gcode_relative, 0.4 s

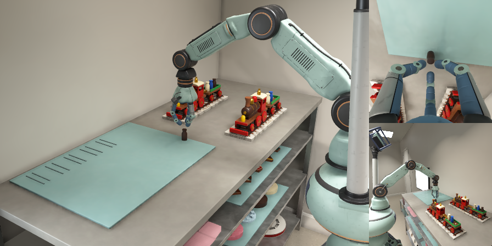R 586 -5 86, 0 0 -100, 92 -38 0, 22, tips 0 -19 147, 16 9 146, -16 9 146. Base. Camera -189 1202 683, 50 -78 -39, -84 -54 1

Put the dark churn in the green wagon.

G91 G1 X0.7 Y1.9 Z-2.8 A-0.2 B0.1 C-0.1 S21.6
